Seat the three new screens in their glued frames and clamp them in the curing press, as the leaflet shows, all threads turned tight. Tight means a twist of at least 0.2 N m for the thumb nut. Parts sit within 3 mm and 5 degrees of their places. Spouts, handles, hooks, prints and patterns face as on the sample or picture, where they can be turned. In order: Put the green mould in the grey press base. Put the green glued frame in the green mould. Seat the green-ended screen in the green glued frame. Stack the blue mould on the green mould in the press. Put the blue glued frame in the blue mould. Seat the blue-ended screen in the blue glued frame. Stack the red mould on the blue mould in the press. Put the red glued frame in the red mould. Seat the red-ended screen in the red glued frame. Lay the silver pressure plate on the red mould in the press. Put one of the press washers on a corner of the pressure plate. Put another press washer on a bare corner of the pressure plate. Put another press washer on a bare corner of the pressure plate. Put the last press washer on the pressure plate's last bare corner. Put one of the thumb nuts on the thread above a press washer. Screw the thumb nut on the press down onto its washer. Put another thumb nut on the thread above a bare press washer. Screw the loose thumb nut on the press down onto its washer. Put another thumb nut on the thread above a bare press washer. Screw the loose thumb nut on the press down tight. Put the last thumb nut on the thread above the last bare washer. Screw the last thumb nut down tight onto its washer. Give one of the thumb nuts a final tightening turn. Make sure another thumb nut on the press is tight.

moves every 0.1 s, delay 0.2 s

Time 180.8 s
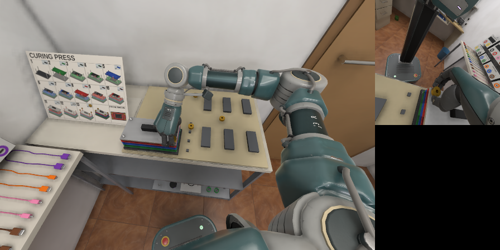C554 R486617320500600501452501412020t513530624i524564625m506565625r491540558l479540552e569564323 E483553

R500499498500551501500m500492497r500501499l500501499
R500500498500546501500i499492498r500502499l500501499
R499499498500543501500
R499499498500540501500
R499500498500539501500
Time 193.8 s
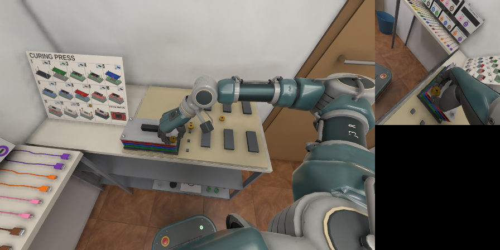C554 R487617320500600500400500497019t515530624i524564625m506565625r490542556l478542551e591560311 E483553

R499500498501540500500
R499499498501542500500
R499499498500544501500
R499499498500549501500
R499499498500554500500t502510498m500493498
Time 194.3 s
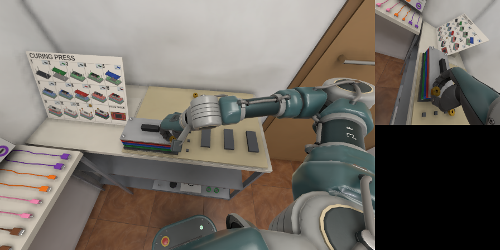C554 R486617320500600500426500567019t515530624i524564625m506565625r490543556l478542551e587565313 E483553

R498499499501556500500t500504499i499497499m500497499e440521527
R498499499501554499500t499500500i500501500m500501500
R499499498501532499500t500499500e461494516
R499500498500491499500t501499500i500502500m500502500e508469504
R501500498500459499500t501498500i500503500m500502500e548474487
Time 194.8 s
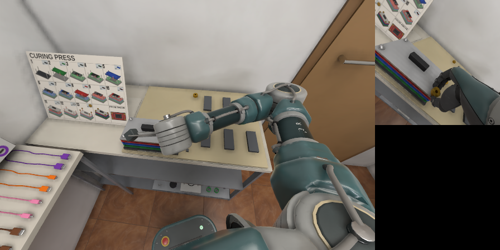C554 R486617319499600501503499600022t514528624i524565625m506566626r490543556l478542551e565574323 E483553

R502499498500445499500t501498500i500503500m500503500
R501499499501442499500
R499499499501447499500i500501500
R499500499500453500500
R499500499500457500500r500499501l500500501
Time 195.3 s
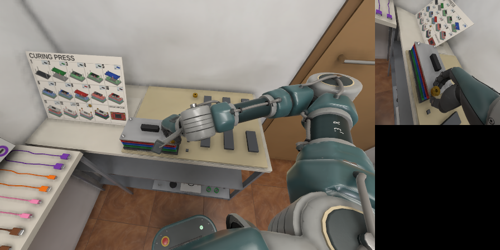C554 R486617320500600501431500573028t515526624i524568625m506569626r490543556l478542551e583563316 E483553

R500499500500460501500r500499502l500499501
R499499500500462501500t500499500i500501500r500498506l501498505
R499499500500462501500r500499504l500499503
R499500500500462500500r500497504l501499506
R499500500501461500500r500499505e485512510
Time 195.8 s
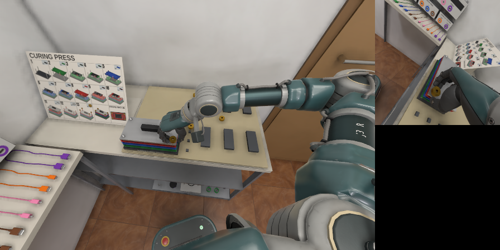C554 R486617320500600500400500505029t515525624i524569625m506569626r490541560l478540554e591557311 E483553

R499500499500457500500t500499500l501499504
R500500499500450499500r500501503
R499500499500444499500t500504500i500496500m500495500
R498500499500441499500i500495500m500494500r500500501
R498499499501440499500
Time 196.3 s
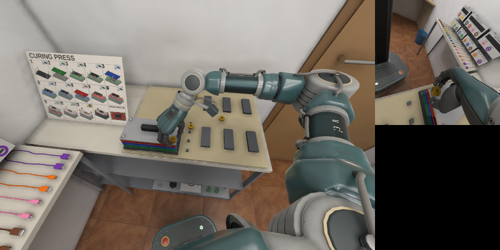C554 R486617320500600500429500430030t515524624i524569625m506569626r490540565l479539559e581562317 E483553

R499499498501441499500t499500500i499500500m500499499e450499517
R500499499500460499500t500505499i499498499m500497498r500500499l500500499
R500500499500504499500t501512497i499495498m500494497r500500497l500500497
R501500499500542500500t501516495i499493498m500492497e536501489
R502500499500557501500t501512496m499494498r500500497
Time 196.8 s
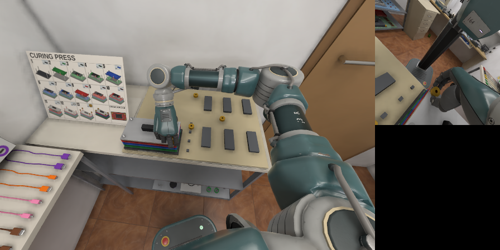C554 R486617320500600500509500400022t515529624i523565625m506565625r490540565l479539559e558564327 E483553

R501500498500560501500t503514496i499493498m499492497r500500497l501501498e552498478
R500500498500560500500l501501498
R500499498500557501500m500491497r500500497l501501498
R500499498500550501500i499493498l500500498e534491479
R500499498500544501500r500501497l500500498
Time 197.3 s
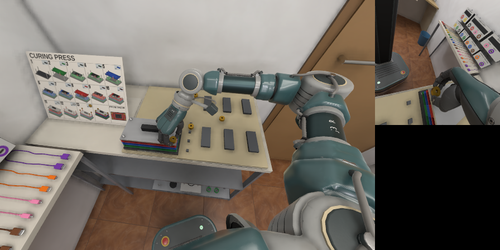C554 R486617320501600500418501442019t514531624i524565625m506564625r490540561l479540555e580563318 E483553

R500499498500541501500
R499499497500540501500i499492498r500501498l500501498
R499500497500540500500
R499500497500540500500
R499499497501542501500r499501499l500501499
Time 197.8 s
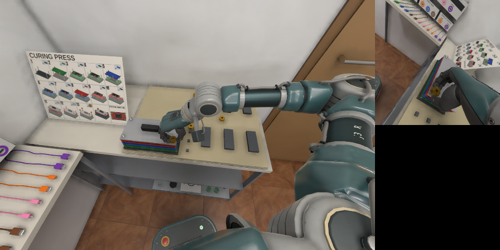C554 R486617320500600500402500518019t515531624i524565625m506564625r490541557l479541552e591560310 E483553

R499499498501544501500
R498499498500549501500
R498499498500555500500t502512497i498493498m500493497r500501500
R498499498500556500500t501505499i499497499m500497499
R498499498501554500500t499500500i500501500m500501500r500499500e439521521
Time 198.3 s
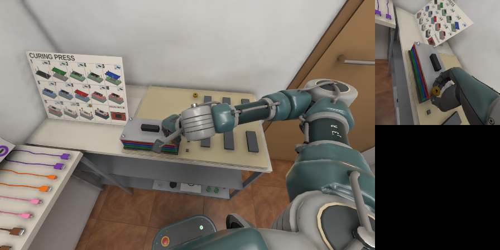C554 R486617320500600500448500585019t515531624i524565625m506564625r490542556l478542551e583567315 E483553

R498499498501543500500t500499500r500499500e451509515
R498499498501522500500t500499500i500502500m500502500
Rt501498500i500502500m500502500
R500500499i500503500m500502500
hold
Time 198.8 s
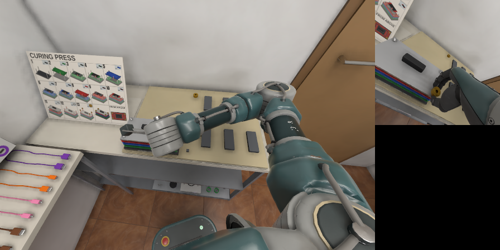C554 R486618319500600501516499599025t515528624i524567625m506567625r490541556l478542551e559575325 E483553

Rt500496500i500504500m500504500r500500503l500499501e500496501
R499499499t500495500m500504500r500499504l501498505
R499498499t500495500r500501505l500499504e501491502
Rr500499505l501498504e500489502
Ri500501500r500499504l501498503e500489502
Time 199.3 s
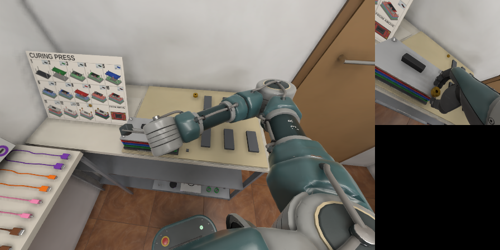C554 R486617320500600501516499599034t515523624i524572625m506572625r490541560l478540555e558572325 E483553

R499498499r500499503l501499503
R500496498r500500502e499489501
R500493498r500500502e500486502
R499492499l500500501e501488502
Rl500500501e501493501
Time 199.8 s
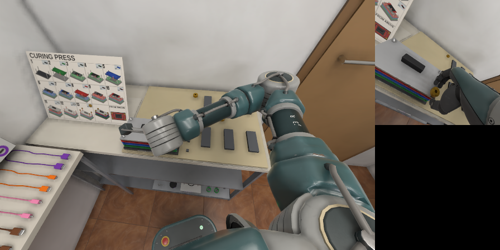C554 R486616319500600501516499599036t515521624i524573625m506572625r490540565l479539558e558566327 E483553

Rl500500501
R500499499
hold
R500496499
R501491501500499499500e503489500
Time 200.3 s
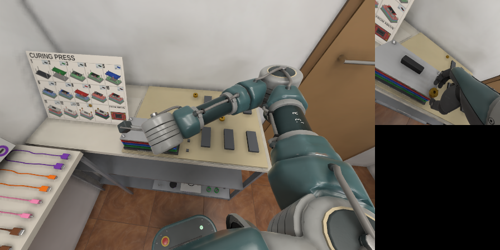C554 R486614320500600501516499599036t515521624i524573625m506572625r490540566l479539559e558564327 E483553

R504489507500492499500e518483497
R510493516500479500500e545483487
R515497523500470500500
R517498527501466500500
R516500528500465500500
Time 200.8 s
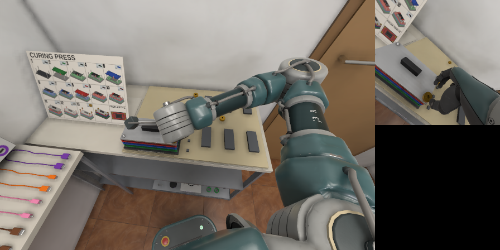C554 R489611325500600500495500600036t515521624i524573625m506572625r490540566l479539559e567558325 E483553

R516501528500465500500
R516503527501465500500
R516507526501465500500e528495475
R514513524500466500500
R511518520500468501500
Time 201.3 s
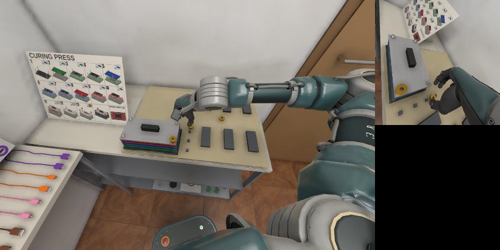C554 R499613341501600500430501572036t515521624i524573625m506572625r490540566l479539559e596555306 E483553

R509523515500468501500
R507526511501468501500
R503527506501470500500
R501523502501480500500
R500515499501489500500
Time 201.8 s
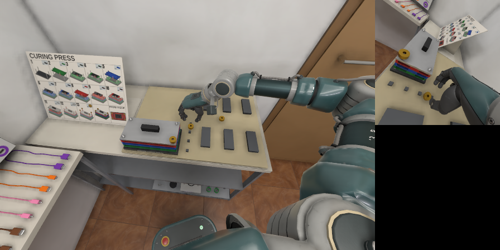C554 R504624349500600500404500527036t515521624i524573625m506572625r490540566l479539559e597557305 E483553

R500507498
R499501498500499500500
hold
hold
hold
R500503499
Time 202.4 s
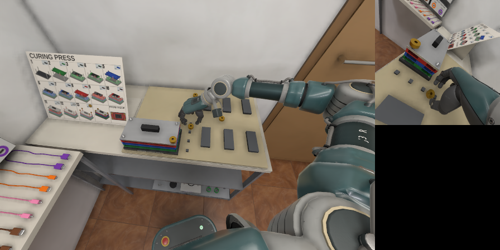C554 R504630349499600500401499512036t515521624i524573625m506572625r490540566l479539559e595561307 E483553

R500506499
R499511499
R499513499499500499500
R499512499
R499508498t500502500i500498500m500497500
R500504498t500504500i500496500m500495500
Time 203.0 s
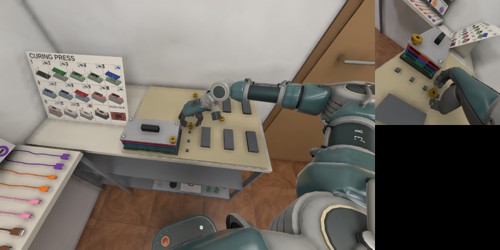C554 R504634349500600500401500512036t515521624i524573625m506572625r490540566l479539559e594562307 E483553

R500501499t500504500m500495500
Rt500504500i500496500m500495500
Rt500503500i500496500m500495500
Rt500503500i500496500m500495500
Rt500503500i500496500m500495499
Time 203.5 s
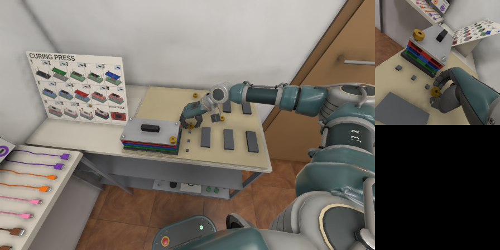C554 R504637349500600499401500512027t515526624i524568625m506567625r490540566l479539559e594563308 E483553

Rt500499500i500496500m500500499
Ri500496500
Ri500495500
Rt501507499i499499500m500497500
Rt501512498i499499499m500495499r500500497l501500498
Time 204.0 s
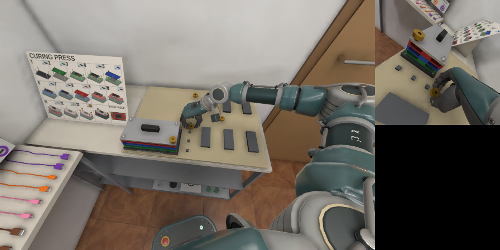C554 R504637349500600499401500512023t515526624i524563625m506564625r490540566l479539559e594563308 E483553

Rt501510498m500496499
Ri499497499r500500497l501500497
Rt500509498i499495499m500495498r500500497l501500497
Rt500510498r500500497
Ri499495498r500500497l500500498
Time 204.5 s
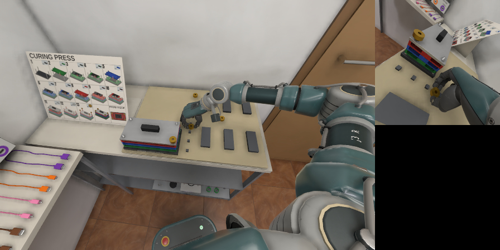C554 R504637349500600499401500512020t515528624i524563625m506563625r490540563l479539557e594563308 E483553

Rr500500497l500500498
R499499499l500500498
R499493499
R499485499500498500500r500501498l500501499e500492501
R498472499500490499500
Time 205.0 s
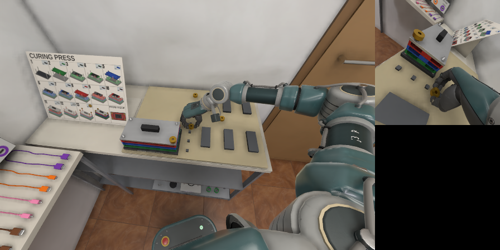C554 R504636349500600499401500512020t515528624i523563625m506563625r490540559l479539553e594563308 E483553

R496461499500481498500
R485455498500474497500t501511497m500494498r499501499l500501499
R472456497500470497500t501512497i500495499
R458467497501469497500t501514496i499494498m500493497r500501499l500501499e453491532
R448480496501469497500t501515496i499493498r500502499l500501499e442493533
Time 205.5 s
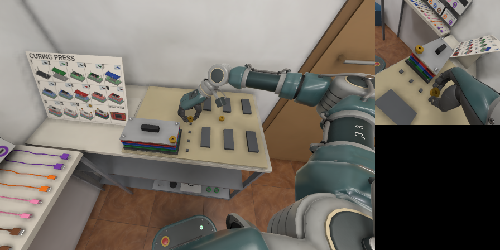C554 R501620349503600500401503487020t515528624i523563625m506563625r490541557l479540552e590558311 E483553

R444490496501469497500m499492497e434497530
R443495496501469498500e430499524
R443498495502469498500
R443498495503468499500
R442498495503468499500
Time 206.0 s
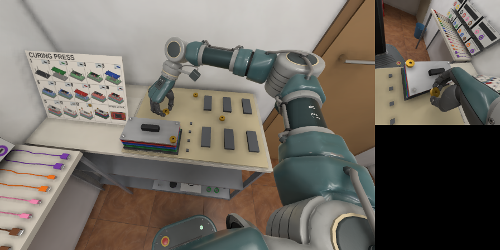C554 R475610348506600504425507434019t515529624i524563625m506562625r490543556l478542551e558555327 E483553

R443497495502470499500e416496494
R448499495502472499500t501513496i499495498m500494497
R457501496503476500500t501514496i499494498m500493497
R474507497502485500500
R490510499501493500500t500512497i499495499m500494498
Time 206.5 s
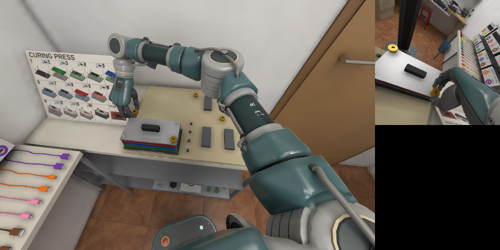C554 R445609347504599511473511404019t515529624i524563625m506562625r490543556l478542551e516554327 E483553

R499507500501498500500t500509497i499496499m500495498
R501502499
hold
hold
hold
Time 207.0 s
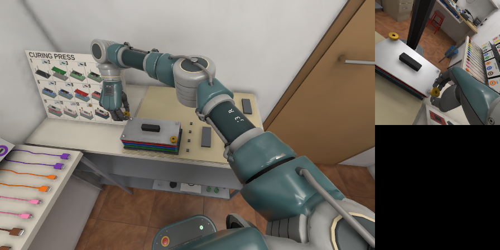C554 R438612347502599513488513402020t515528624i523563625m506563625r490543556l478542551e504556322 E483553

R501500498501500500500
R503501497503500501500
R505502496504500501500
R506502496504500501500
R505501495504499501500
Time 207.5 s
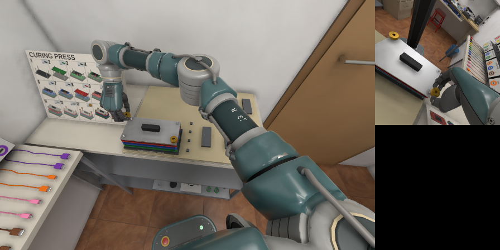C554 R439612346502599516488516402020t515528624i523563625m506563625r490543556l478542551e506556323 E483553

R503502496503500501500
R501503498
R500503500500500500500
hold
R499500501497500500500
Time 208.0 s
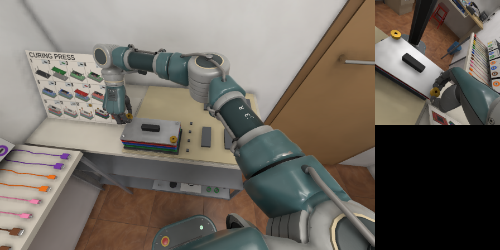C554 R440614345500598521488520403020t515528624i523563625m506563625r490543556l478542551e512556326 E483553

R500500503493500501500
R500501502489500501500
R500501502488500501500t499509498m500494498
R500502501490500501500
R500504500494500501500t499510498i500495499
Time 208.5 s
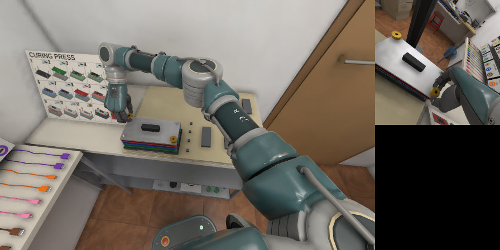C554 R440615346499600508487508401020t515528624i523563625m506563625r490543556l478542551e508558324 E483553

R500503499497500501500t500512497m500493497
Rt500513497i499494499
Rt500514496i499494498m500492497
R500500499500500500500
R500500498501500499500
R499500498
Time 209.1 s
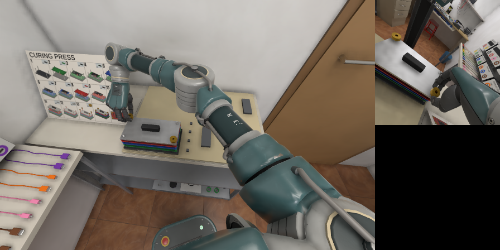C554 R441615347497600499487499401019t515528624i524562625m506562625r490543556l478542551e503561322 E483553

R500500498501500500500
hold
hold
R499500499501504499500t500513497m500493497
R500500499502524498500t499508498i499497499m500495498
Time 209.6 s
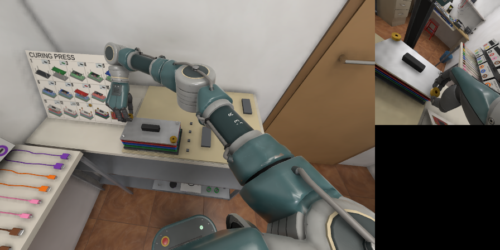C554 R441615347498600500487500401019t515529624i524562625m506562625r490543556l478542551e504561322 E483553

R500501500501546498500t499509498i499496499e555505517
R501501500500557500500t499510498m500494498
R501500499500558501500t501511497i499495499m500493497e564499511
R501500499500553502500
R501500499500548502500t502510498e540481503
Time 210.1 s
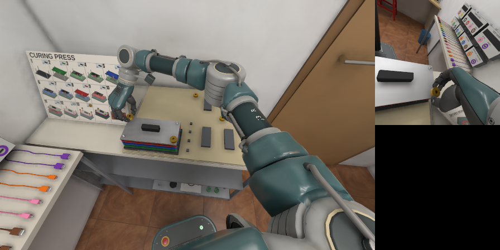C554 R440616347501600502428502430019t513529624i524563625m506563625r490543556l478542551e523562328 E483553

R500501498500543502500
R500501498500538501500e515472500
R501500498500534501500t502509498i499496499m500493498
R501501498500532501500t502508498m500494498
R500501498500532500500t503507498i499497499e499490499
